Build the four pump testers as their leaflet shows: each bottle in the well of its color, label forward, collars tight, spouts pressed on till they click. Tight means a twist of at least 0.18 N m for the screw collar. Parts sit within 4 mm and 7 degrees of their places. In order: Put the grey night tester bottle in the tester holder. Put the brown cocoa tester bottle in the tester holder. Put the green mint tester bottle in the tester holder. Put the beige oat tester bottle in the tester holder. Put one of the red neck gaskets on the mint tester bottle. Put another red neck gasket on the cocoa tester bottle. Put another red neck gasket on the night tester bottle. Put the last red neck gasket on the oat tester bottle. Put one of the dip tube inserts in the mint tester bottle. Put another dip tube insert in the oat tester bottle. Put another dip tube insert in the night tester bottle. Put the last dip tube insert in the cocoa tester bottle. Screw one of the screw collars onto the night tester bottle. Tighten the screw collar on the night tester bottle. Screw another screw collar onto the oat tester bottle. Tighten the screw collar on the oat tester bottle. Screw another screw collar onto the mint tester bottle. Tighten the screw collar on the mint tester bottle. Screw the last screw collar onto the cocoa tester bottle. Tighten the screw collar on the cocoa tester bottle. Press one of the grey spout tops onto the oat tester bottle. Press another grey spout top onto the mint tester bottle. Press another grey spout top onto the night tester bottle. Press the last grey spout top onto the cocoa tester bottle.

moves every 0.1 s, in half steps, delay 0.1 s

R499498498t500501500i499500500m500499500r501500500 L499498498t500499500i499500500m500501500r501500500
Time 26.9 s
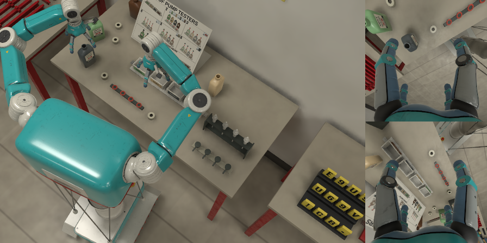C565 R482864479501600499410501544126t500427623i572500623m500572623r428500623e526832427 L397870527501600500590499457126t500573623i573500623m500427623r427500623e333840499

R508500488t500509500i491500500m500491500r509500500 Lt500491500i491500500m500509500r509500500
R522502474t500512500i488500500m500488500r512500500e531488475 L498502501t500488500i488500500m500512500r512500500e499494496
R544508453t500511500i489500500m500489500r511500500e555470448 L499504503500502500500t500489500i489500500m500511500r511500500e494490496
R563512432t500508499i490500499m500490499r510500499e572458422 L497506503t500492500i489500500m500511500r511500500e496490495
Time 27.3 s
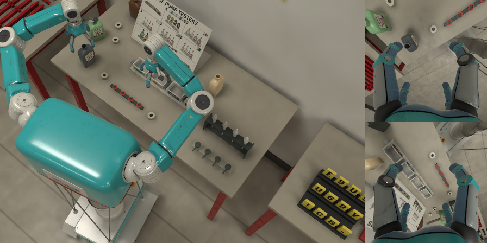C565 R487865474501600499410501544109t500439623i561500624m500561624r439500624e533829421 L397871527501600500590499456110t500562623i562500623m500438623r438500623e333839499

R578518415t500506500i489500500m500489500r511500500e579476406 L496510506500502500500t500494500i489500500m500511500r511500500e495494498
R584520409t500505500i489500500m500489500r511500500e578500398 L495512509500504500500t500495500i489500500m500511500r511500500e495496498
R586522408500500500500t500506500i488500500m500488500r512500500e571512392 L495516510500504500500t500495500i489500500m500511500r511500500e497498499
R586520408t500507500i489500500m500489500r511500500 L496518512500504500500t500494500i489500500m500511500r511500500e497498499
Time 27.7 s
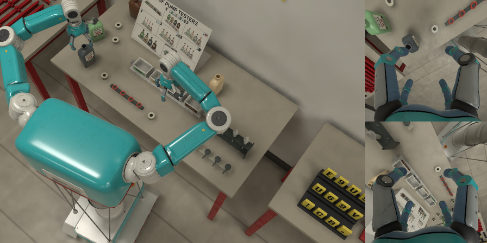C565 R505870456500600500410500544090t500446623i549500623m500549623r451500623e549827400 L396875529500600500589499454090t500555624i550500623m500450623r450500623e332838499

R586520408t500508500i489500500m500489500r511500500 L495522515502506499500t500492500i489500500m500511500r511500500
R588520407500500500500t500508500i488500500m500488500r512500500 L493524516502508499500t500492500i488500500m500512500r512500500
R585520411t500508500i489500500m500489500r511500500 L492528518500508500500t500491500i488500500m500512500r512500500
R580518415t500508500i495500500m500495500r505500500 L493530520500510500500t500492500i488500500m500512500r512500500
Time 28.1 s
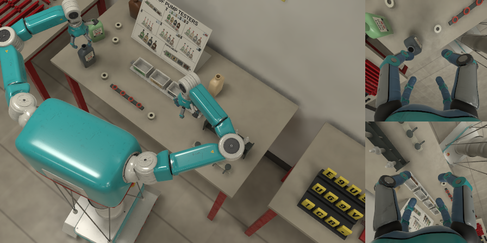C565 R521874439500600500410500544070t500454623i538500624m500538624r462500624e557828380 L395879533501600500587499450071t500547624i538500624m500462624r462500624e332839499

R565514429t500512500i496500500m500496500r504500500 L493530520500510500500t500489500i494500500m500506500r506500500
R543510451t500501499i497500499m500497499r503500499 L493530520500510500500t500488500i494500500m500506500r506500500
R524504473t500507498i485500496m500485496r515500496 L493532520500510500500t500487500
R511500489t500504500i499500500m500499500r501500500 L493530520501510502500t500496499i491500498m500509498r509500498
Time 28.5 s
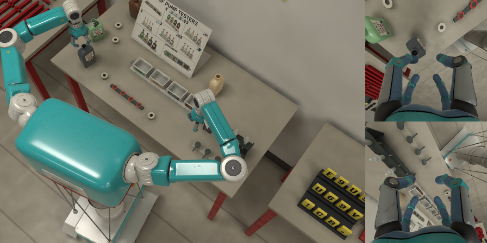C565 R533877425500600500410500544056t500462623i532500623m500532623r468500623e558827358 L394887537501600500583499444049t500534624i529500624m500471624r471500624e332842499

Rt500508499i492500498m500492498r508500498 L493528520501510502500t500489496i481500493m500519493r519500493
Rt500515496i485500494m500485494r515500494 L494528517500508500500t500498500i501500500m500499500r499500500
Rt500501501i504500501m500504501r496500501 L494528517500508500500i505500501m500495501r495500501
L493524516502508499500i510500503m500490503r490500503
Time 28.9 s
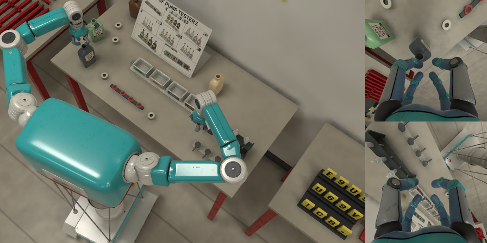C565 R534877425500600500410500544032t500474621i520500619m500520619r480500619e558827356 L393894542500600499579500438032t500525622i520500621m500480621r480500621e334845499

Ri513500504m500513504r487500504 L496520512502506499500
L495518510500504500500
Rt500499500 L497516508
L497514508500502500500
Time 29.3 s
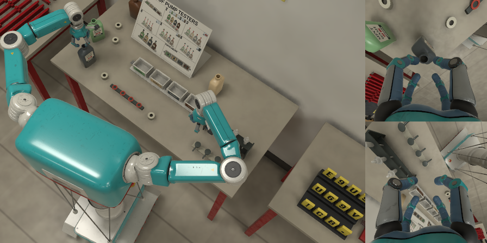C565 R534877425500600500410500544049t500469623i531500623m500531623r469500623e558827356 L392899545500600500576500435041t500527623i527500623m500473623r473500623e335848500

L498510505
L499508503
hold
L497500499500502500500
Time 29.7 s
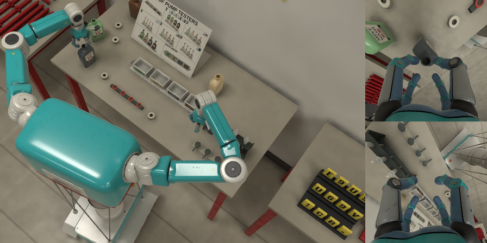C565 R534877425500600500410500544050t500468623i532500623m500532623r468500623e558827356 L392901546500600500576500435041t500527623i527500623m500473623r473500623e335849500

hold
L499498498
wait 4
R499496498
L499494498
R499494498
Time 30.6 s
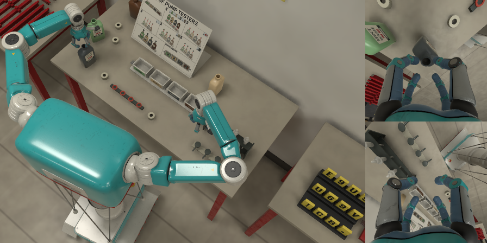C565 R534877425500600500410500544050t500468623i532500623m500532623r468500623e558827356 L392901546500600500575500434041t500527623i527500623m500473623r473500623e335849500

hold
hold
L499498498
L501506497502510499500
L503516497502522499500
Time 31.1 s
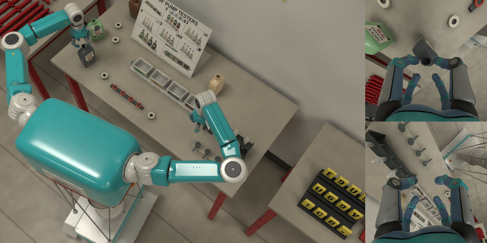C565 R534877425500600500410500544050t500468623i532500623m500532623r468500623e558827356 L392901546500600500575500434041t500527623i527500623m500473623r473500623e335849500

L501526497500526500500
L499530498500524500500
L499526498500514500500
L501520497
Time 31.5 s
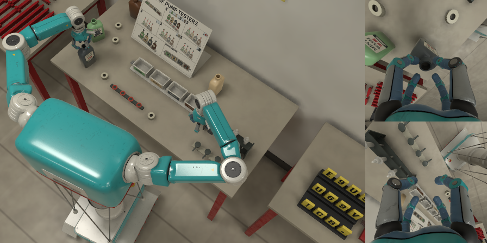C565 R534877425500600500410500544050t500468623i532500623m500532623r468500623e558827356 L392907546500600500562500421041t500527623i527500623m500473623r473500623e335852499

L499510498
hold
hold
hold
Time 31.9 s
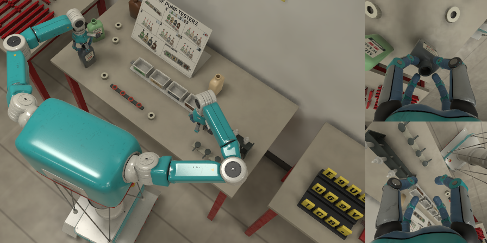C565 R534877425500600500410500544050t500468623i532500623m500532623r468500623e558827356 L392910546500600500561500421041t500527623i527500623m500473623r473500623e335853499

L500500500t500495500i496500500m500504500r504500500
L501502502t500494500i495500500m500505500r505500500
Lt500494500
Lt500494500i495500500m500505500r505500500
Lt500494500i495500500m500505500r505500500
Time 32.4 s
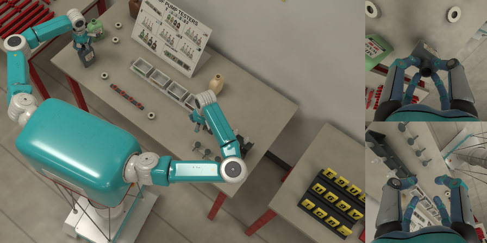C565 R534877425500600500410500544050t500468623i532500623m500532623r468500623e558827356 L392910546500600500561500421031t500521623i523500623m500477623r477500623e336853499

Lt500494500i495500500m500505500r505500500
Lt500494500i495500500m500505500r505500500
L499496498t500499499i495500500m500500499r503500500
L500486496t500495497i494500497m500507497r506500497
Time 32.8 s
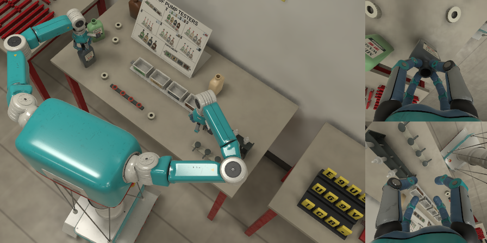C565 R534877425500600500410500544050t500468623i532500623m500532623r468500623e558827356 L392910546500600500561500421024t500517624i519500623m500480624r481500624e336853499

L507474491500502500500t500488494i485500492m500516492r515500492
L525462477500506500500t500482491i478500487m500524487r523500487
R499498496 L547458460500512500500t500482490i477500486m500525486r524500486
L569462441500522500500
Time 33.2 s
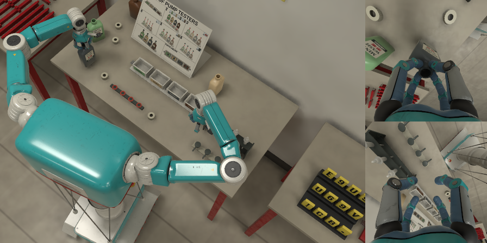C565 R534877425500600500410500544050t500468623i532500623m500532623r468500623e558827356 L396905543500600500559500419020t500515623i517500623m500481623r482500623e337850500

R499498498 L585472428500532500500
L591478421500538500500
L591482421500542500500
L593482420499546498500
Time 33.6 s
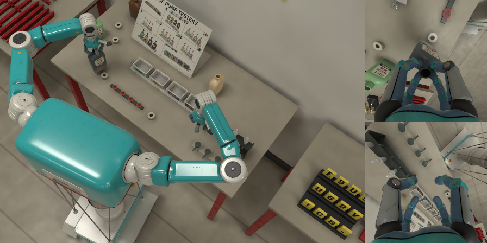C565 R534877425500600500410500544050t500468623i532500623m500532623r468500623e558827356 L414899527500600501538501407020t500515623i517500622m500482623r483500623e347850502

L593482420498546501500
L591482421498544501500
L590482422499540498500
L585484426499536498500
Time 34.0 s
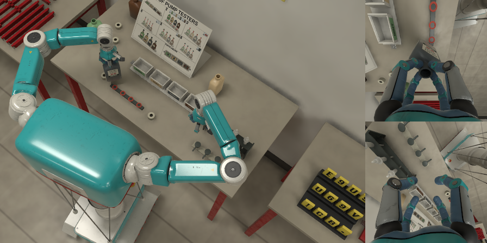C565 R534877425500600500410500544050t500468623i532500623m500532623r468500623e558827356 L432897512500600500509500400020t500515623i517500622m500482623r483500623e360849503

L577486433500530500500
L559488449500520500500
L538490466500512500500
L517494483
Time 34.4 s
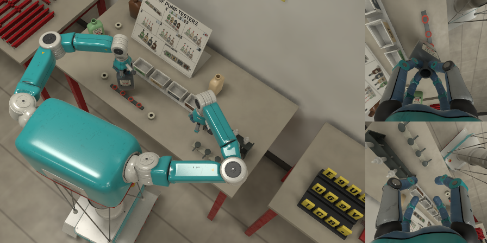C565 R534877425500600500410500544050t500468623i532500623m500532623r468500623e558827356 L449894498500600500486500401020t500515623i517500622m500482623r483500623e377848500

hold
hold
hold
B500500504
B500500516
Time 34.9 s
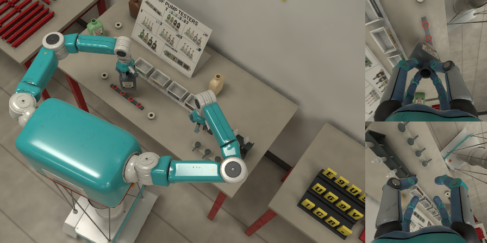C565 R534877425500600500410500544050t500468623i532500623m500532623r468500623e558827356 L450894496500600500484500401020t500515623i517500622m500482623r483500623e378848500

B500500535
L496496500 B500501551
R497498503 B500502560
B500504565
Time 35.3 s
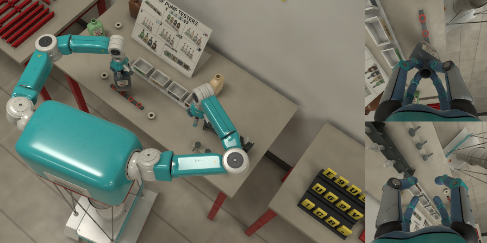C565 R530877437500600500406500534050t500468623i532500623m500532623r468500623e561827375 L439894499500600500495500400020t500515623i517500622m500482623r483500623e364848494

L500498500 B500506565
B500508557
B500510543
B500512529
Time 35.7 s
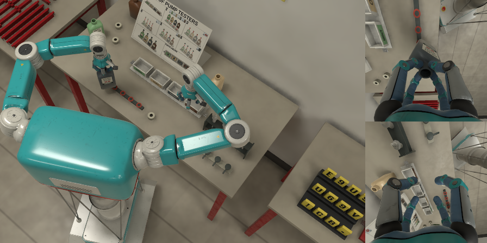C565 R521877456500600500401500517050t500468623i532500623m500532623r468500623e563827399 L420894501500600500513500401020t500515623i517500622m500482623r483500623e349848483

B502514515
R502496493 L503496497 B511514506
B525515499
B540514484
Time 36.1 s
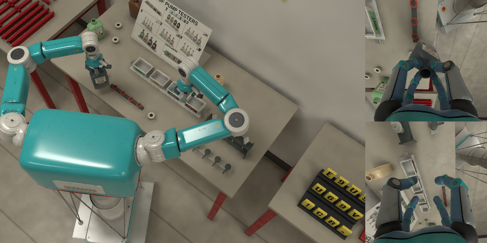C565 R517877463500600500401500510050t500468623i532500623m500532623r468500623e562827408 L414893501500600500519500402020t500515623i517500622m500482623r483500623e344848481

B550512478
B556511477
B558510477
B556509477
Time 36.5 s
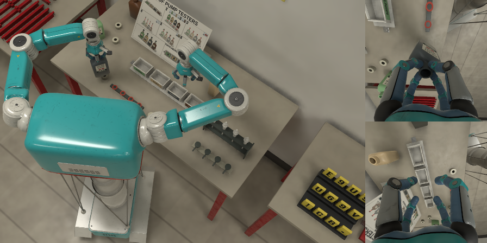C565 R518877487500600500400500509050t500468623i532500623m500532623r468500623e564827434 L414894525500600500520500402020t500515623i517500622m500482623r483500623e346848505

B548509477
B537508477
B521508476
B510508473
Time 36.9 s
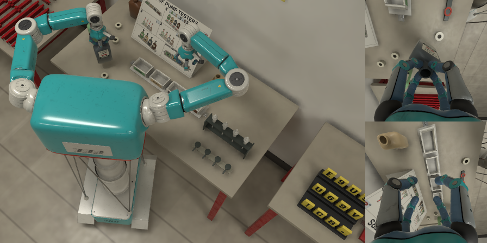C565 R520877505500600499400500509050t500468623i532500623m500532623r468500623e566827446 L416894542500600500520500402020t500515623i517500622m500482623r483500623e348848521

B504507478
B503506478
B503505471
B503505461
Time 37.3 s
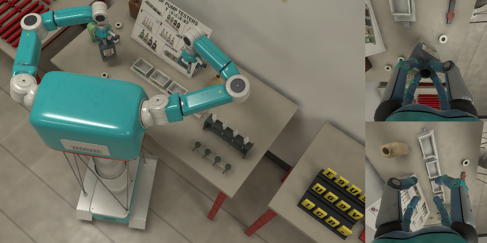C565 R524877497500600500401500517050t500468623i532500623m500532623r468500623e566827436 L424894542500600500513500401020t500515623i517500622m500482623r483500623e354848526

R502498495 Lt500484491i478499487m499524487r523499486 B502503453
L500496496i478499487m499524487r523499486 B502502448
Li478499487m499524487r523499486 B502500440
L503498501500502500500i478499487m499523487r523499486 B502498432
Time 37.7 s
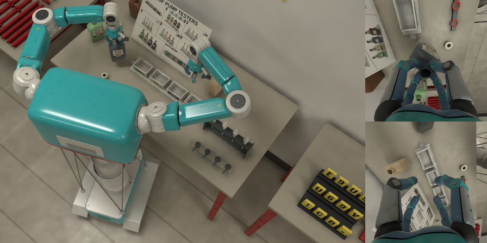C565 R532877482500600500405500530050t500468623i532500623m500532623r468500623e564827414 L438894541500600500499500400020t500515623i517500622m500482623r483500622e369848535

R501498497 Li478499487m499523487r523499486 B503497425
Li478499487m499523487r523499486 B502494424
Li478499487m499524487r523499486 B501492423
R499496498 L499498498i478499487m499524487r523499486 B501489420
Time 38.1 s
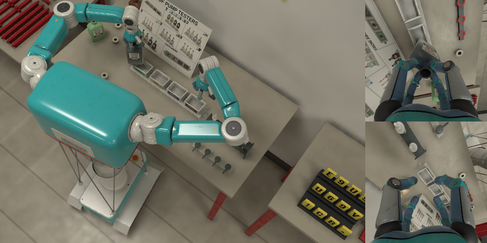C565 R539877461500600500412500548050t500468623i532500623m500532623r468500623e559827391 L459894537500600500479500402020t500515623i517500622m500482623r483500622e387848544

Li478499487m499523487r523499486 B502486421
Li478499487m499523487r523499486 B502483424
Li478499487m499523487r523499486 B501481430
Li478499487m499523487r523499486 B500478434
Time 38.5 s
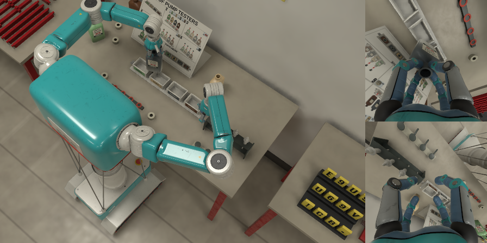C565 R542877432500600500427500568050t500468623i532500623m500532623r468500623e544827359 L484894525500600500455500411020t500515623i517500622m500482623r483500622e416848550

Li478499487m499523487r523499486 B499475435
Li478499487m499523487r523499486 B500473435
R500498500 Li478498487m499523487r523498486 B501470437
Li478498487m499523487r523498486 B503468445
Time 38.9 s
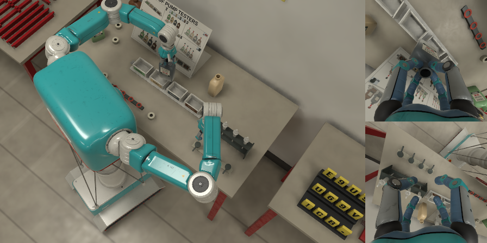C565 R538877407500600500444500583050t500468623i532500623m500532623r468500623e522827334 L501894511500600500437500423020t500515623i517500622m500482623r483500622e443848550

Li478498487m499523487r523498486 B504466456
Li478498487m499523487r523498486 B504465465
R501498502 Li478498487m499523487r523498486 B505463479
Li478498487m499523487r523498486 B504463484
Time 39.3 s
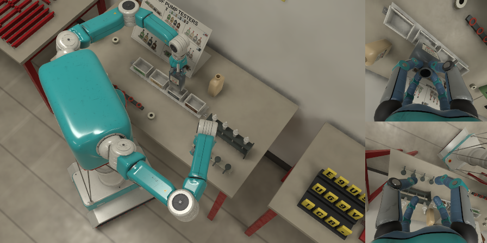C565 R535877394500600500454500589050t500468623i532500623m500532623r468500623e510827324 L511894501500600500428500431020t500515623i517500622m500482623r483500622e457848547

L497496499i478498487m499523487r523498486 B504462497
Li478498487m499523487r523498486
Li478498487m499523487r523498486
Li478498487m499523487r523498486
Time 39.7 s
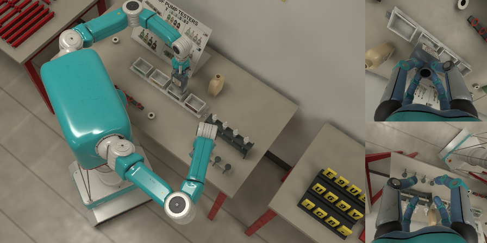C565 R534877392500600500456500590050t500468623i532500623m500532623r468500623e510827323 L512894500500600500426500432020t500515623i517500622m500482623r483500622e457848547

Li478498487m499523487r523498486
Li478498487m499523487r523498486
L498498501500498500500i478498487m499523487r523498486
Li478498487m499523487r523498486
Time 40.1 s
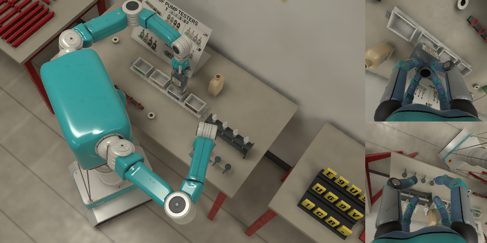C565 R534877392500600500456500590050t500468623i532500623m500532623r468500623e510827323 L512894500500600500426500432020t500515623i517500622m500482623r483500622e457848547

Li478498487m499523487r523498486
Li478498487m499523487r523498486
L497498499i478498487m499523487r523498486 B500500500
L493502494i478498487m499523487r523498486
